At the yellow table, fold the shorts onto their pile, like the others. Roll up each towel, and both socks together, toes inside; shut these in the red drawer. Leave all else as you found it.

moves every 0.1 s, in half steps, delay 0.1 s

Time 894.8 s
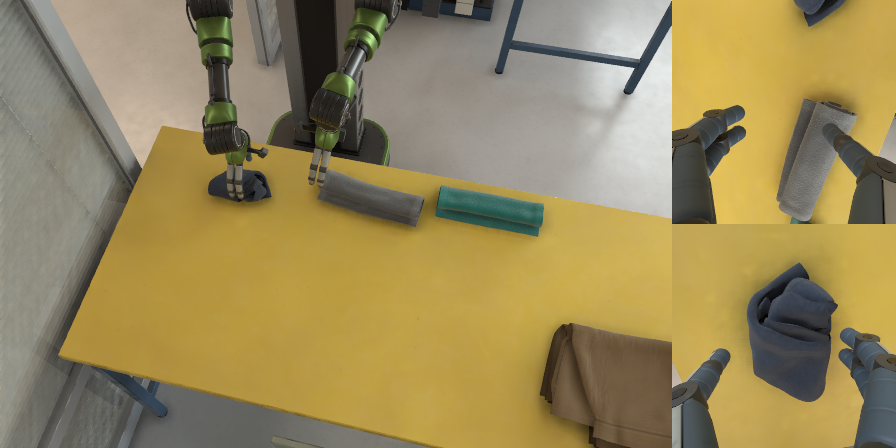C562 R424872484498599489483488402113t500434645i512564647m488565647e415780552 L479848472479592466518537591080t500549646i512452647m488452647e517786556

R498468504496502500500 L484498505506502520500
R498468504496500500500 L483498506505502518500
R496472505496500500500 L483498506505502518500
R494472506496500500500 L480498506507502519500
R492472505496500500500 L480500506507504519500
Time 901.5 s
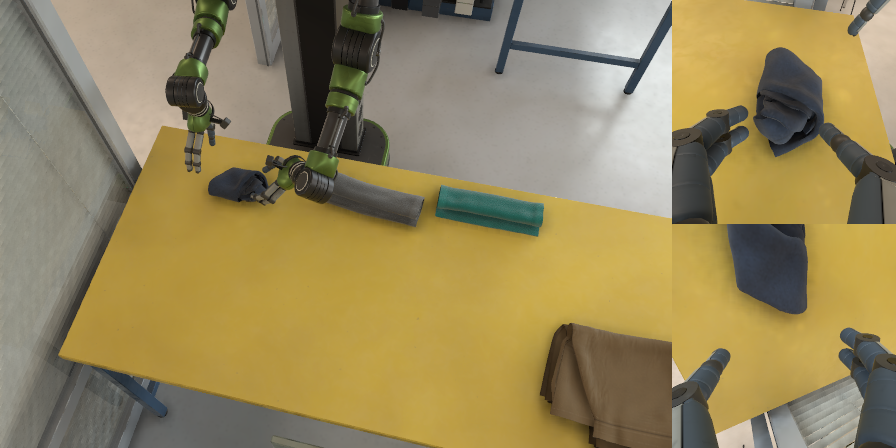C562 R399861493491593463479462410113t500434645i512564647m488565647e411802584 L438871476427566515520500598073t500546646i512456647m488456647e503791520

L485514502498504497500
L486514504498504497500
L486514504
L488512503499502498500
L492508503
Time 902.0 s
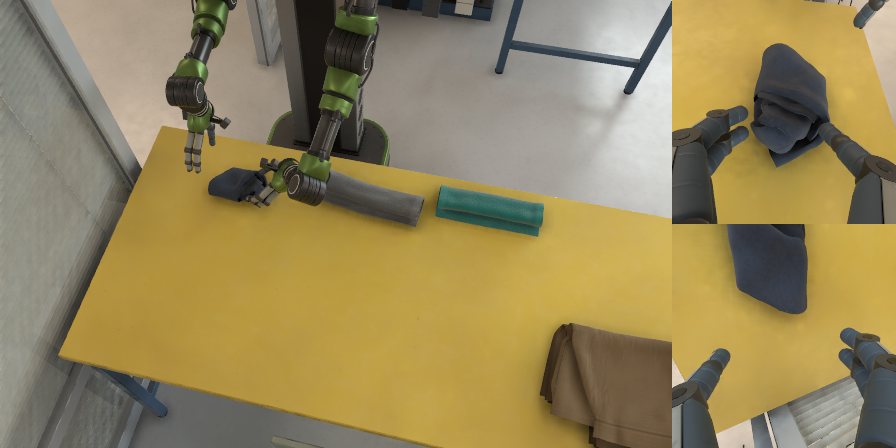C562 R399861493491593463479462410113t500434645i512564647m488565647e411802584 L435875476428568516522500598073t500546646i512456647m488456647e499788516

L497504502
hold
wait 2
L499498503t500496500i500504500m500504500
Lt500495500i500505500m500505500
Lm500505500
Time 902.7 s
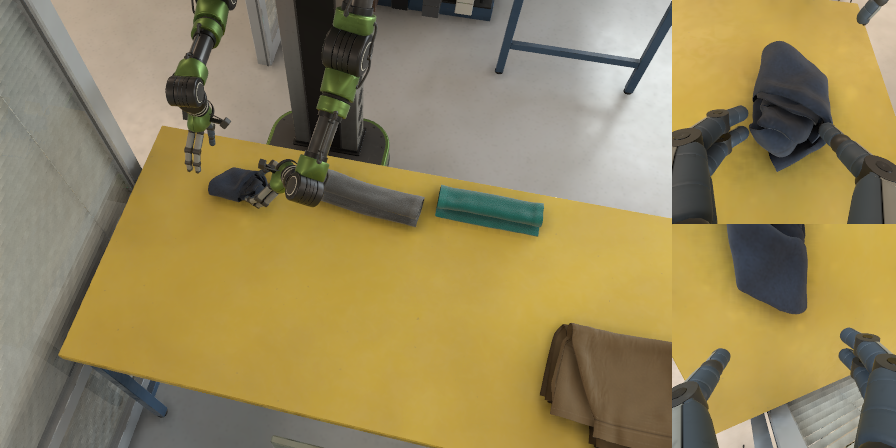C562 R399861493491593463479462410113t500434645i512564647m488565647e411802584 L434876476429568516522500597072t500545646i512456647m488456647e498786514

Lt500495500i500505500m500505500
L500500504502502499500t500495500i500505500m500505500
Lt500495500i500505500m500505500
Lt500495500i500505500m500505500
Lt500495500i500505500m500505500
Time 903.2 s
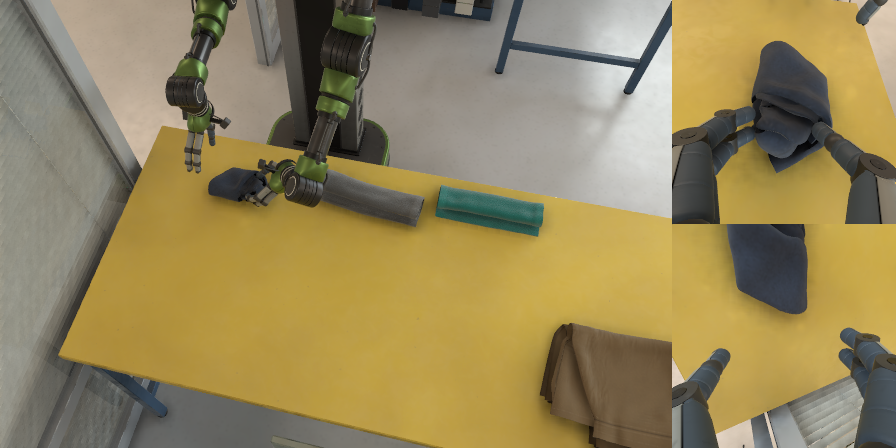C562 R399861493491593463479462410113t500434645i512564647m488565647e411802584 L434876476429568517523500597055t500537646i512464647m488464647e497785512

L499500503t500495500i500505500m500505500
Lt500495500i500505500m500505500
Lt500495500i500506500m500505500
Lt500494500i500506500m500505500
L499498503t500494500i500506500m500505500
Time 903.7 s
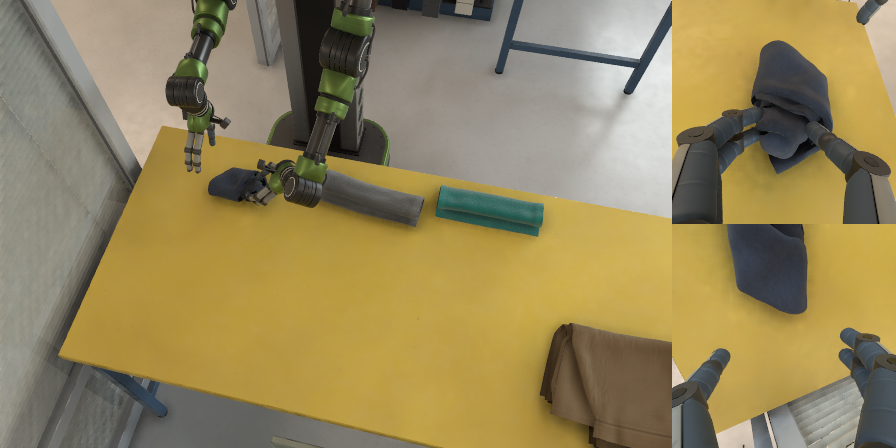C562 R399861493491593463479462410113t500434645i512564647m488565647e411802584 L434876476429568517523499597041t500529646i512472647m488471647e497784512

Lt500494500i500506500m500505500
L499500503t500494500i500506500m500505500
Lt500494500i500506500m500505500
Lt500494500i500506500m500506500
L499498503t500494500i500506500m500506500
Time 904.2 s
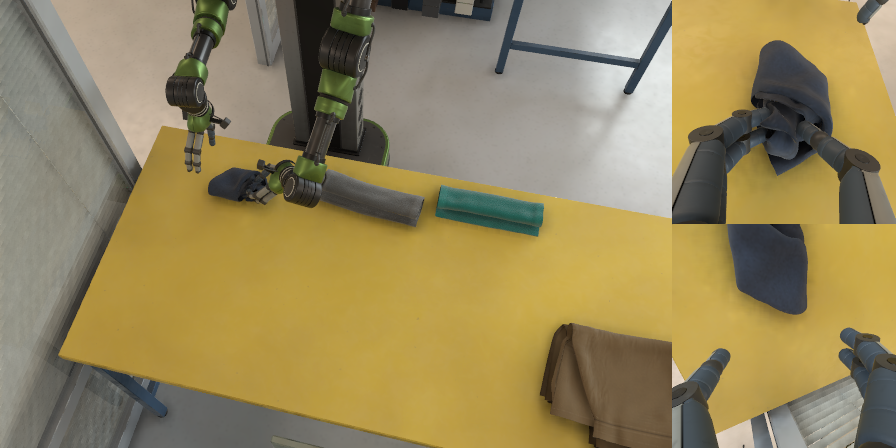C562 R399861493491593463479462410113t500434645i512564647m488565647e411802584 L434876476429568517523499597026t500521646i512479647m488477647e496784511

Lt500494500i500506500m500506500
Lt500494500i500506500m500506500
L499498503t500494500i500506500m500506500
Lt500494499i500506499m500506499
L499500503t500493499i500507499m500507499
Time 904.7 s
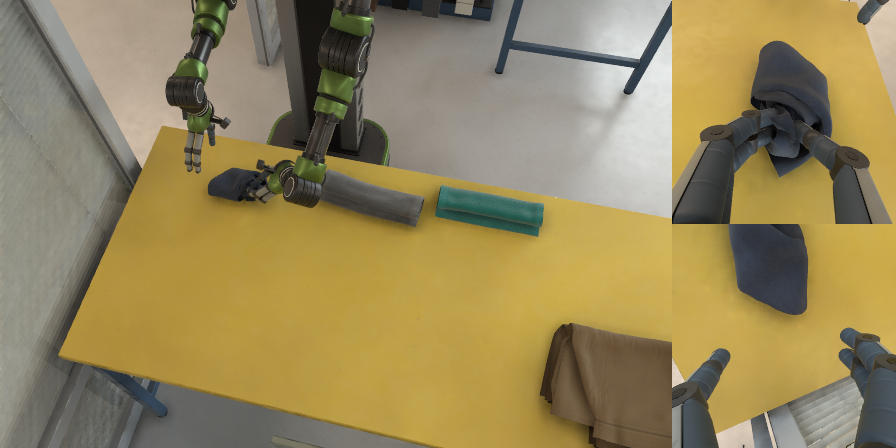C562 R399861493491593463479462410113t500434645i512564647m488565647e411802584 L433877476429568517523499597011t500514646i512487647m488485647e496784511

Lt500493499i500506499m500507499
Lt500498499i500506499
Li500507499m500505499
L499498503m500503499
Li500507499m500502499
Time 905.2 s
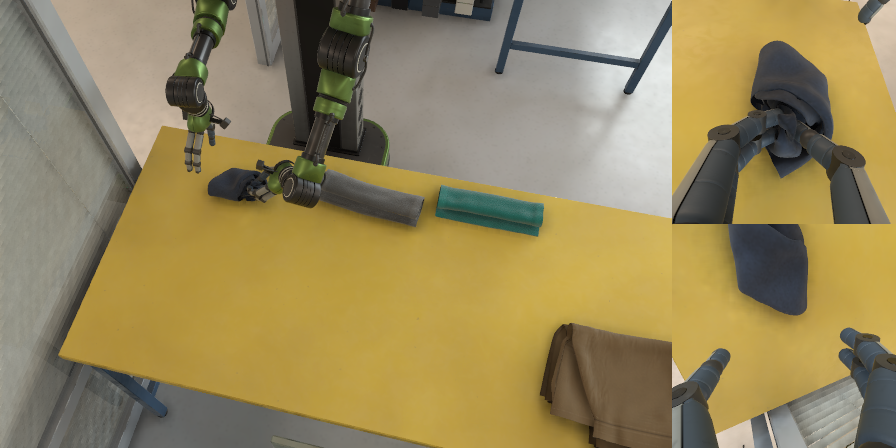C562 R399861493491593463479462410113t500434645i512564647m488565647e411802584 L433877476429568517523499597006t500512647i512492647m488488648e496783510

Lt500495498i500503498m500505498
Lt500490496i500506497m500509497
L502498503t500486494i500510495m500512495
Lt500484493i500511495m500513495
hold
Lt500486494
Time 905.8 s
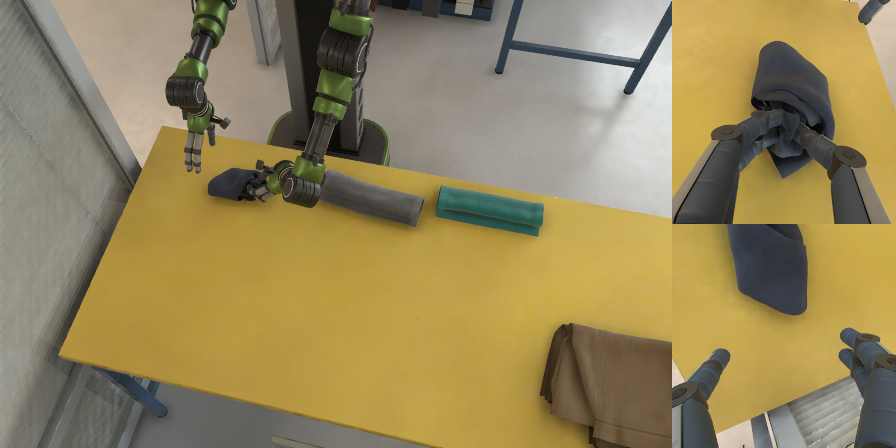C562 R399861493491593463479462410113t500434645i512564647m488565647e411802584 L433877477429568517523499597002t500511645i512494647m488490647e496783510

Li500511495
hold
hold
hold
hold
L502496503
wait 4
L501498502502496499500
L501496502506492498500
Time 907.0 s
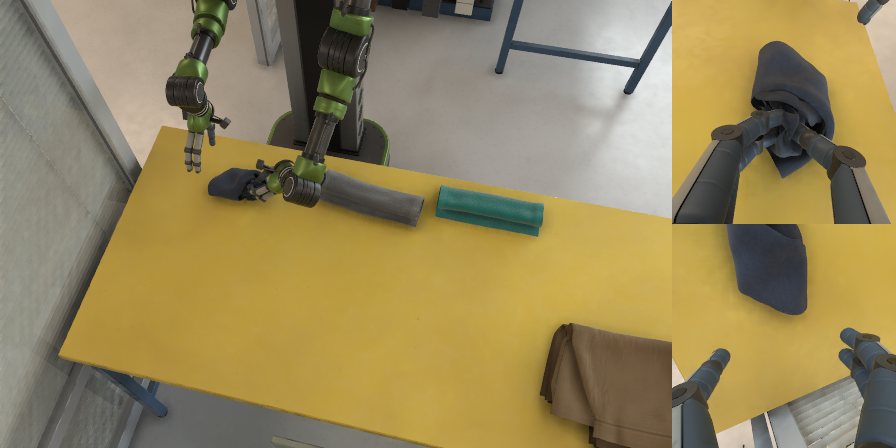C562 R399861493491593463479462410113t500434645i512564647m488565647e411802584 L433877477429568517523499597002t500511645i512494647m488490647e496784511

L500496504512484500500
L500496504518478498500
L500496504522474498500
L499496503524472497500
L499494503525472498500
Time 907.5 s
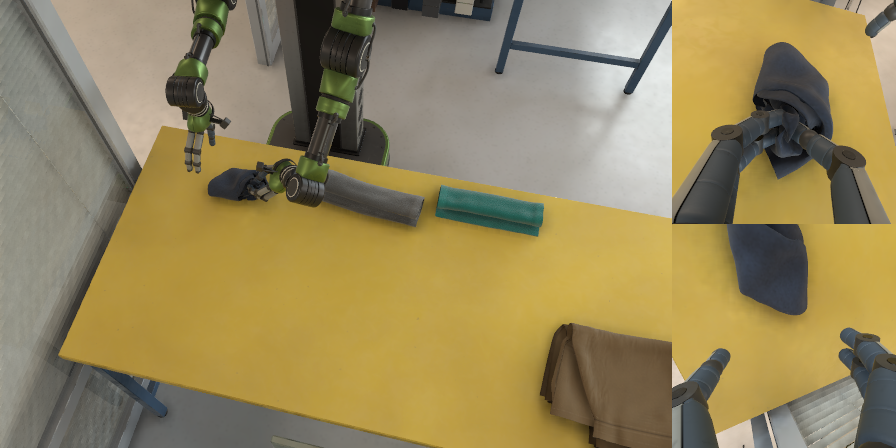C562 R399861493491593463479462410113t500434645i512564647m488565647e411802584 L433876477428568515512490599001t500510645i512494647m488490647e497784512

L500496504525472498500
L502496503525472498500
L500496504525470498500
L500494504528470499500
L500494504528470499500
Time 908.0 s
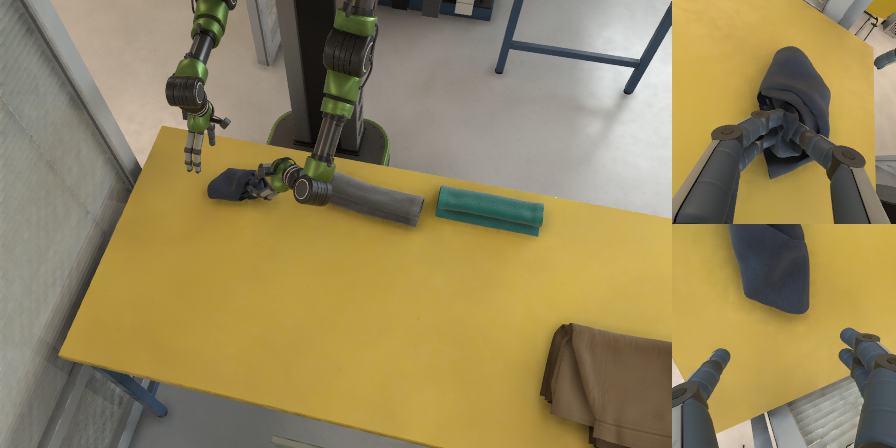C562 R399861493491593463479462410113t500434645i512564647m488565647e411802584 L433876477426566512489471595001t500510645i512495647m488490647e500786513

L499494503528472499500
L500496504528472499500
L499496503526472500500
L499496503526472500500
L499496503526472500500
